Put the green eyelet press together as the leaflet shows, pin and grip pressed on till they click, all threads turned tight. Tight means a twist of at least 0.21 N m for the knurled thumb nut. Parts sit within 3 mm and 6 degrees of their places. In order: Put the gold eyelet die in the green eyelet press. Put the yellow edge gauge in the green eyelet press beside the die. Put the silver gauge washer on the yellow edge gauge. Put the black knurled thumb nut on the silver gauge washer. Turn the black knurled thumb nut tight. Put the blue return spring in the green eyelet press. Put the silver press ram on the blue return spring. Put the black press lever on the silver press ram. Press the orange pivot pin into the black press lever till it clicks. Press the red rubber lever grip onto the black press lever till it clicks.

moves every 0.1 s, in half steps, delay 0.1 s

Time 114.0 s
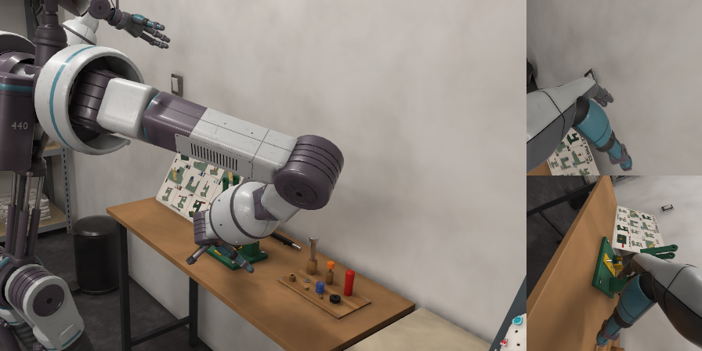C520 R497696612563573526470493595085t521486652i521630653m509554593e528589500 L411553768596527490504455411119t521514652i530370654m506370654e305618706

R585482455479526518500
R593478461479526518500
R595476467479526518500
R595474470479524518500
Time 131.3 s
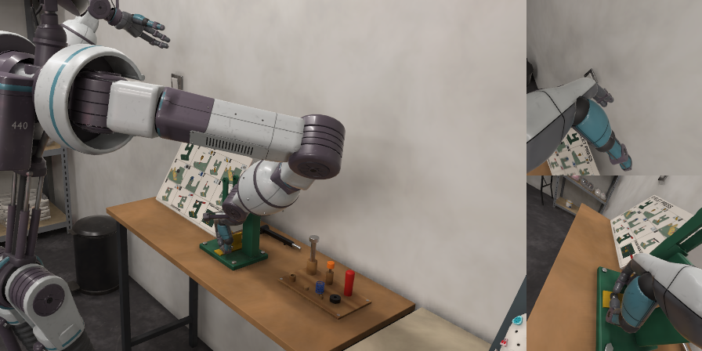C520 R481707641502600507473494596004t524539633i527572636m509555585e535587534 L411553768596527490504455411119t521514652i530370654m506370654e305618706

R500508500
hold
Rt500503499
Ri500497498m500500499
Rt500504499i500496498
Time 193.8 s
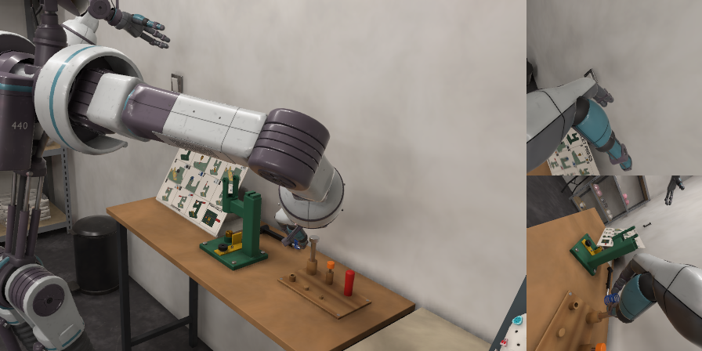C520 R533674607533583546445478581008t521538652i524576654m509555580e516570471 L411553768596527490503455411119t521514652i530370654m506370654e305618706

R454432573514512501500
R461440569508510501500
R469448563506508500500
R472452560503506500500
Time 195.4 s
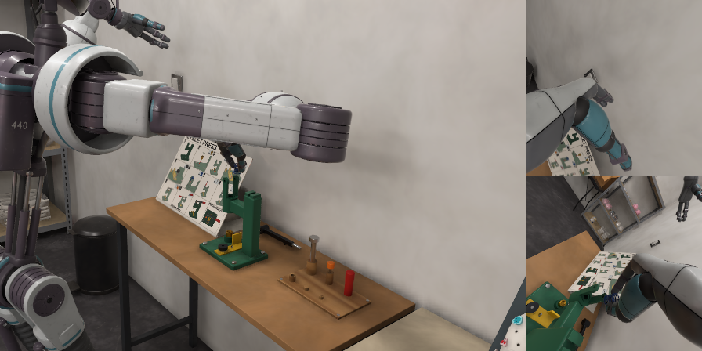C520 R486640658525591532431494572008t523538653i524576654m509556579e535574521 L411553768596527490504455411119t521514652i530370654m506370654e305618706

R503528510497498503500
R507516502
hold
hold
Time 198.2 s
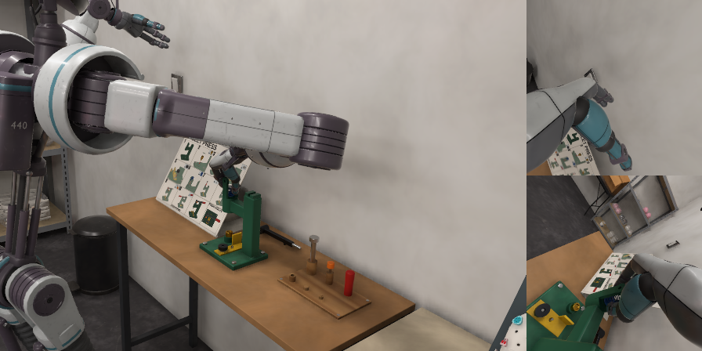C520 R484661660523593530427495569008t521538653i524577655m509556579e535581528 L411553768596527490504455411119t521514652i530370654m506370654e305618706

Ri500500499
Rt500499500i500501500
hold
Rt500498500i500503500
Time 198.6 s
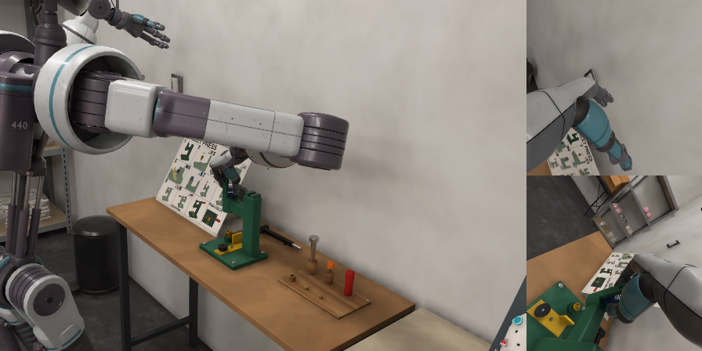C520 R484662660523593530427496569012t521535653i524579654m509556579e535581529 L411553768596527490504455411119t521514652i530370654m506370654e305618706

Rt500496500i500504500
Ri500503500
Rt500499500i500501500
R499496498t500499500i499502500m500499506
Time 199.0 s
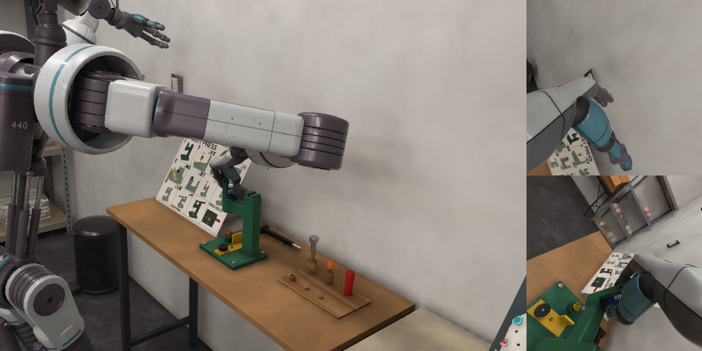C520 R484662660523593530427496569017t520532653i524582654m509556579e535581529 L411553768596527490504455411119t521514652i530370654m506370654e305618706

R499482496t501496500i499506500m500500507
R496462493t501492500i499509500m500500507
R494444490t501490500i499510500m500501505
R493432488i499507500m500499506e501470483
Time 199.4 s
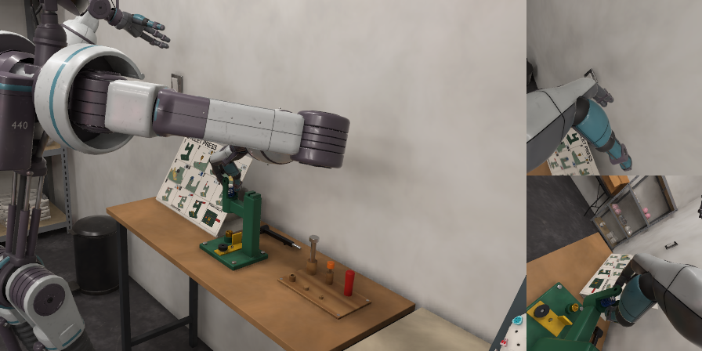C520 R483656659523593530427495569026t521526653i522590655m509555586e535580527 L411553768596527490504455411119t521514652i530370654m506370654e305618706

R497430484500500500500m500499505e500466479
R509438479500502500500m500499504
R544468465500508500500
R573502454501512502500
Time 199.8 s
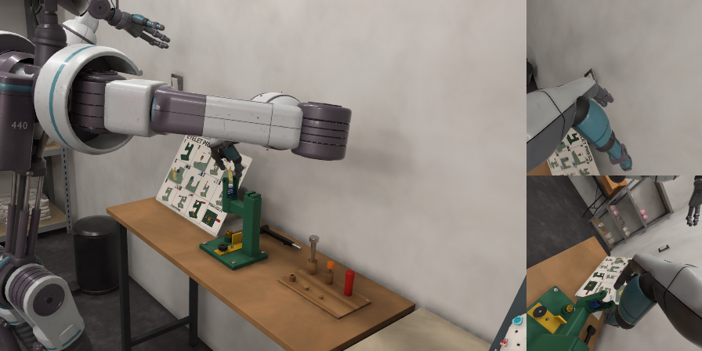C520 R484642655523592530428495569033t522521653i522595654m509554593e535574522 L411553768596527490503455411119t521514652i530370654m506370654e305618706

R591522447501516502500
R593524445503518500500
R591524447500520500500
R590528448500520500500
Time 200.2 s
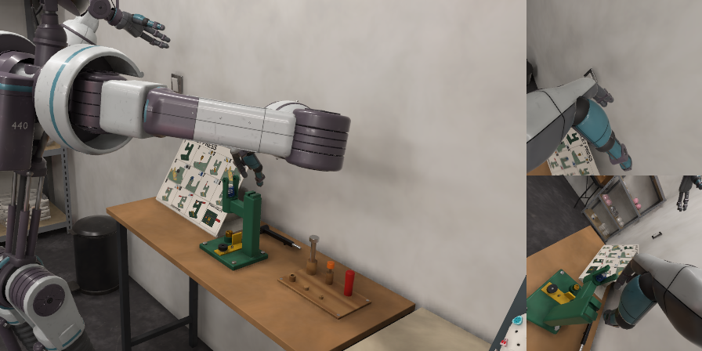C520 R505647642526592528439494579033t522521653i522595654m509554593e530574501 L411553768596527490503455411119t521514652i530370654m506370654e305618706

R585532446500520500500
R584536445500522500500
R582536442499522498500
R582538442499522498500
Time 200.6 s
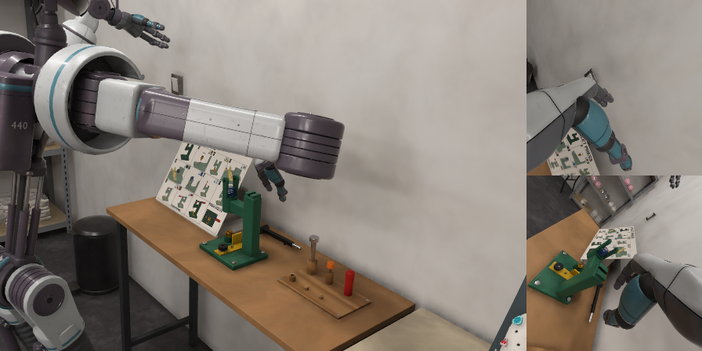C520 R521653632530592524450494586033t522521653i522595654m509554593e527573491 L411553768596527490503455411119t521514652i530370654m506370654e305618706

R582540442499520498500
R581540444497518500500
R580540446497516500500
R572544452499514498500
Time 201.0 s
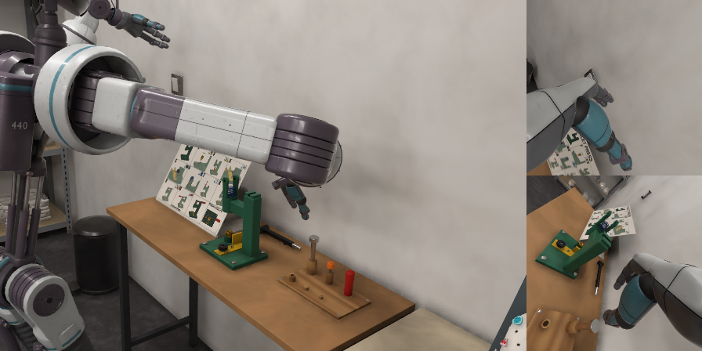C520 R539661619533593518462495592033t522521653i522595654m509554593e522573482 L411553768596527490504455411119t521514652i530370654m506370654e305618706

R551548470
R524548491
R508530501
hold
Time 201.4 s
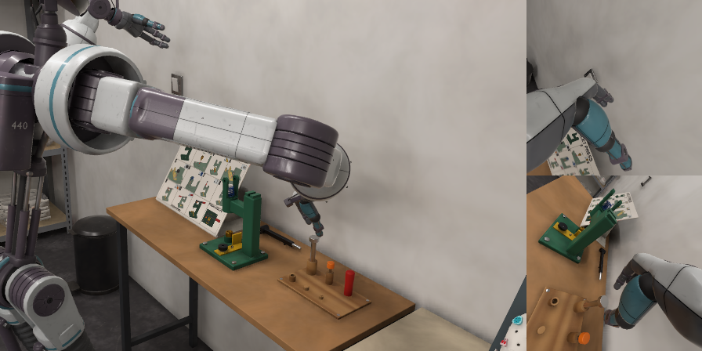C520 R548671614534593517467495594033t522521653i522595654m509554593e522573481 L411553768596527490504455411119t521514652i530370654m506370654e305618706

hold
hold
R500500500
hold
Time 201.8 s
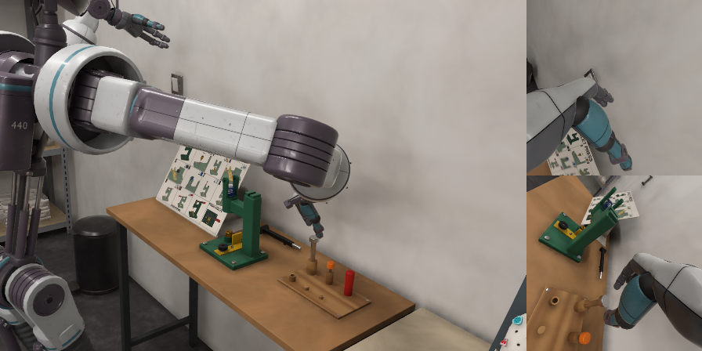C520 R548671614534592517467495594033t522521653i522595654m509554593e522574482 L411553768596527490504455411119t521514652i530370654m506370654e305618706

hold
hold
R498508501498502501500t500501500i500499500
R498518501t500505500i500495500
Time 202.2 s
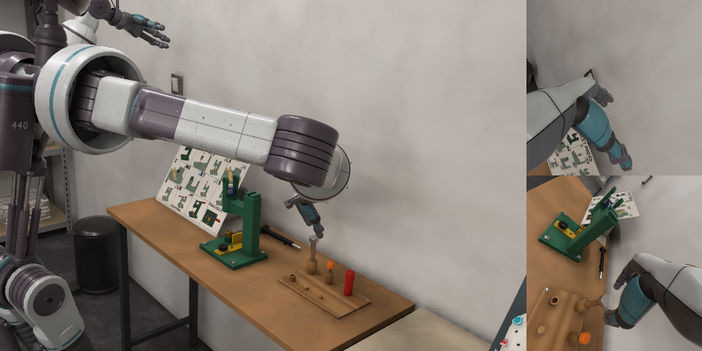C520 R548672614534593516467496594033t522521653i522595654m509554593e522574482 L411553768596527490504455411119t521514652i530370654m506370654e305618706

R500528503
R504534505e510502518
R505534506t500505500i501495500m500500499
R507526505t500499500i500499500m499500500
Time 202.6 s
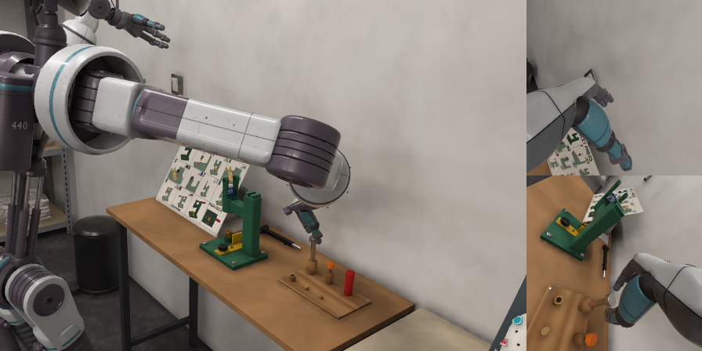C520 R548678615534593516467496594026t522526653i522590655m509554593e523575485 L411553768596527490504455411119t521514652i530370654m506370654e305618706

R503518500t500500501i500498500
Ri500501500m500500501
hold
hold
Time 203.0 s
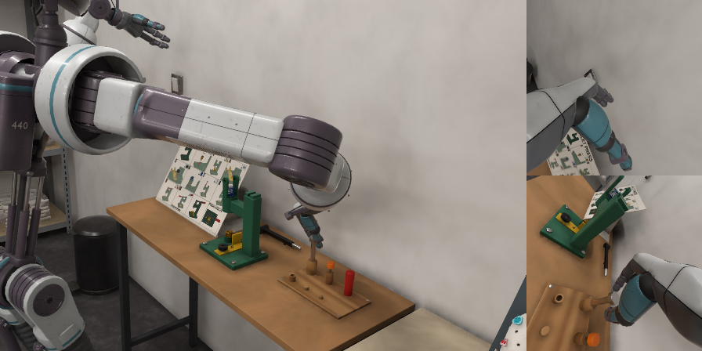C520 R549681615534593516468496594025t522526654i522589655m509554593e524575487 L411553768596527490504455411119t521514652i530370654m506370654e305618706

Rt500503499i500499500
R500500500500500503500t500506499i500496500
Rt500506500
Ri500496500
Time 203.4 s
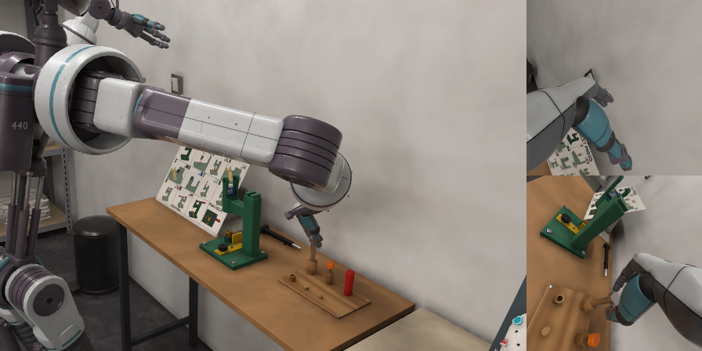C520 R549681615533593516468496594020t522530653i523587655m509554593e524575487 L411553768596527490504455411119t521514652i530370654m506370654e305618706

Rt499503500i500496500
Rt499504500i500496500
Rt500504500i501495500
Rt500499500i500499500
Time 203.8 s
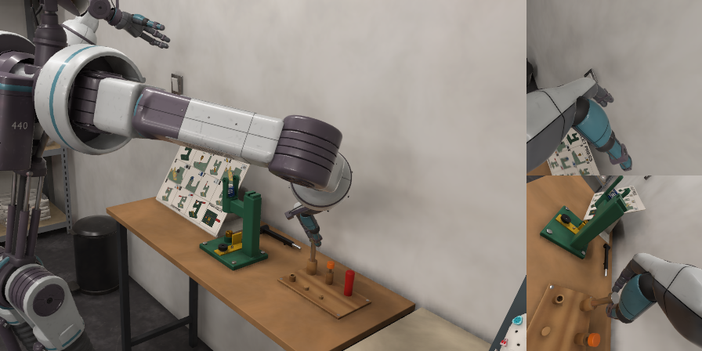C520 R549681615533593516468495594014t521535653i523583655m509554593e524575487 L411553768596527490504455411119t521514652i530370654m506370654e305618706

Rt501509497i501490497m500500498
R500500500500500497500t502520494i503480494m500499496
Rt503529490i505473490
Rt503527491m500500496
Rt503528491m500500496
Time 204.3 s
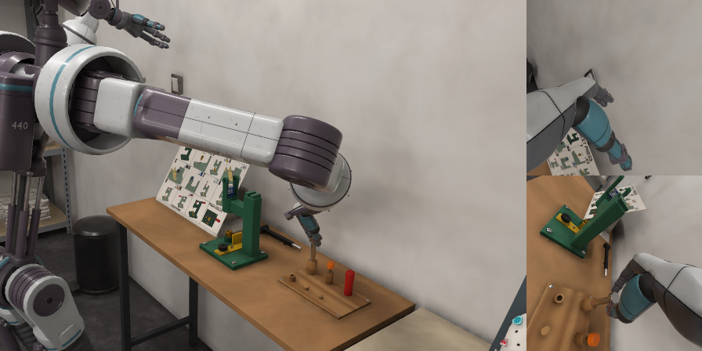C520 R549681615534593516468496594010t522536653i524580654m509553589e524575487 L411553768596527490504455411119t521514652i530370654m506370654e305618706

Rm500500496
R500496500i503474491m500500496
R500482500
R500464500m500500496
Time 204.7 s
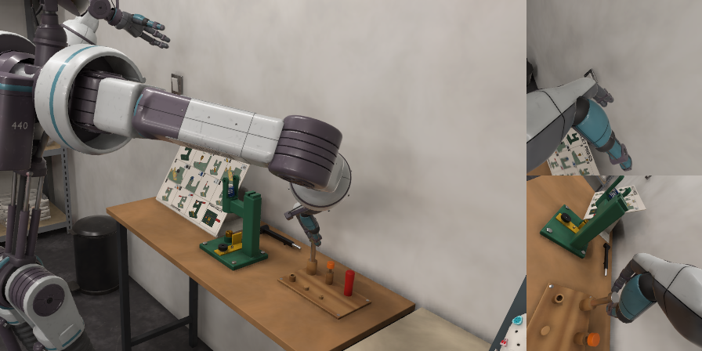C520 R549681615534593516468496594010t521537653i524580654m509554585e524575487 L411553768596527490504455411119t521514652i530370654m506370654e305618706

R500446500
R497434500t503527491m500501497
R486424509500498500500
R468426521500496500500
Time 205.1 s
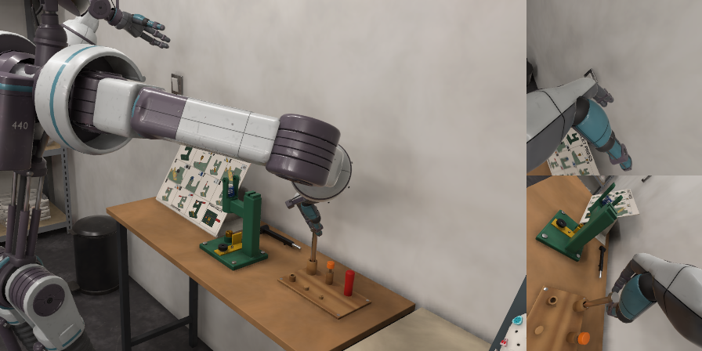C520 R549670615534593516468496595010t521537653i523580654m509554581e523573483 L411553768596527490504455411119t521514652i530370654m506370654e305618706

R450428537500492500500m500501498
R435432550500486500500
R424438556498480501500
R421442559500476500500
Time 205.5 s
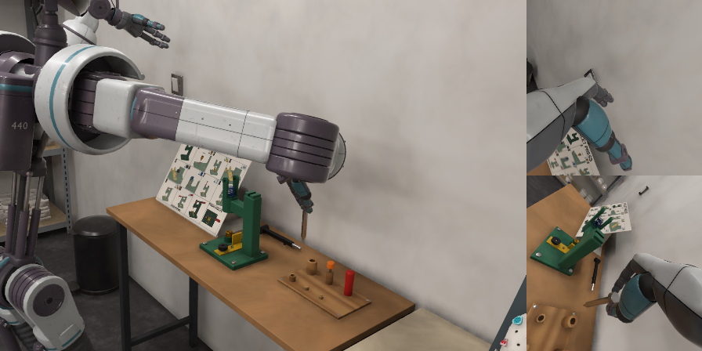C520 R539655622533593518462496592011t521537653i523580654m509556578e523572483 L411553768596527490504455411119t521514652i530370654m506370654e305618706

R424442562501474502500
R428440561501474502500e524492553
R430436559498474501500e525488557
R431432558498478501500e523488559
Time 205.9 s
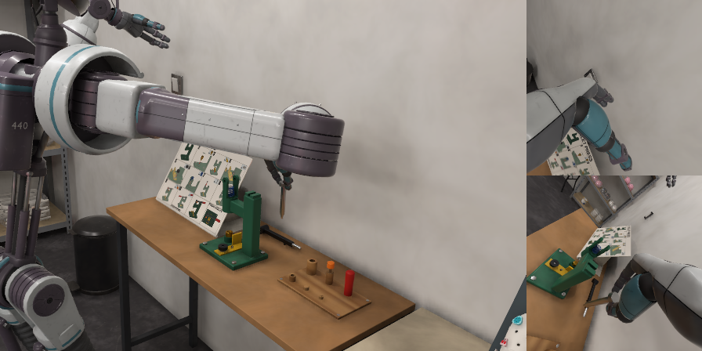C520 R523643635529593524446495584011t521537653i523580654m509556578e527571492 L411553768596527490504455411119t521514652i530370654m506370654e305618706

R427434556500482503500e522488560
R425436553501484502500
R420438551500486500500
R418442551500488500500
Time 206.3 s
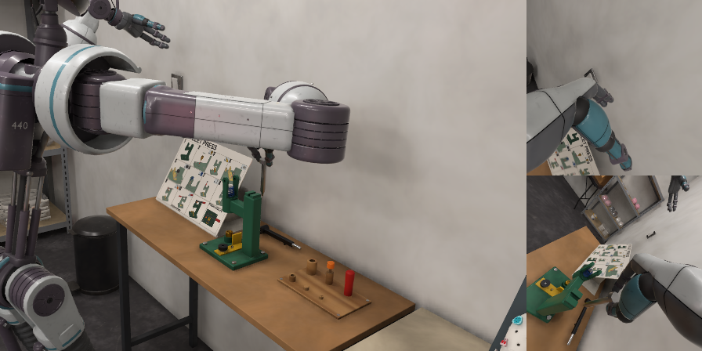C520 R507629648525593527434495575011t521537653i523580654m509556578e532569505 L411553768596527490504455411119t521514652i530370654m506370654e305618706

R411450549498490501500
R411462544500490503500e512482573
R431494532501492502500
R457526518
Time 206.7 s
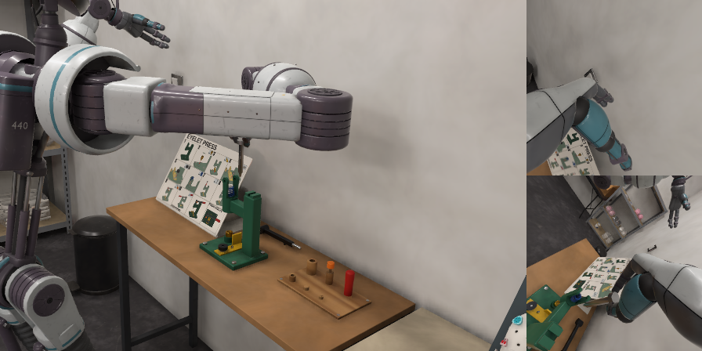C520 R487618659522593529428496569011t521537653i523580654m509556578e536565524 L411553768596527490504455411119t521514652i530370654m506370654e305618706

R480548504
R496544498
R502524499
hold
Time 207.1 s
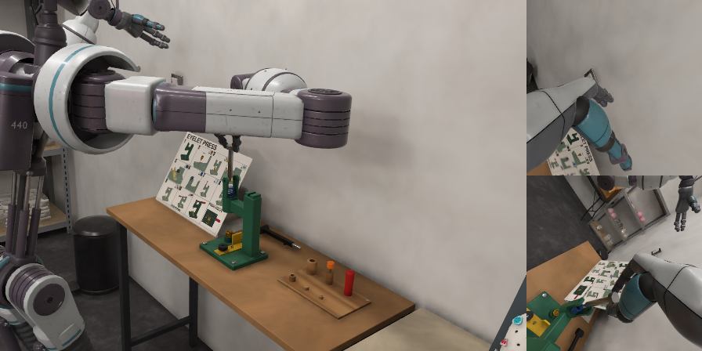C520 R483626661522593529427495569011t521537653i523580654m509556578e536568526 L411553768596527490504455411119t521514652i530370654m506370654e305618706

hold
hold
R500500500
hold
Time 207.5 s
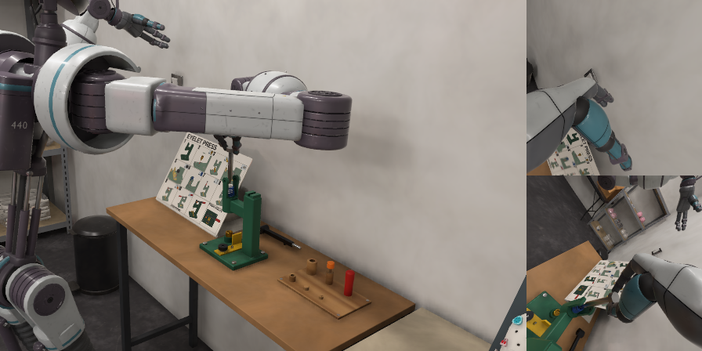C520 R483627661522593530427495568011t521537653i523580654m509556578e536569526 L411553768596527490504455411119t521514652i530370654m506370654e305618706

hold
hold
R502506499497498500500
R506514498496498498500
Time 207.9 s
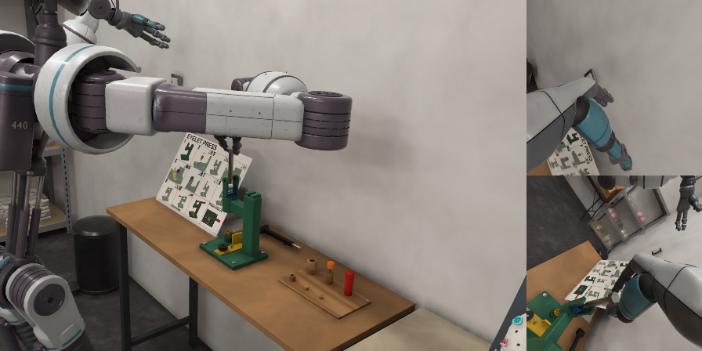C520 R483627660522593530427495568011t521537653i523580654m509556578e536569526 L411553768596527490504455411119t521514652i530370654m506370654e305618706

R504518499
R502518499
R499526498
R499534498e501506502
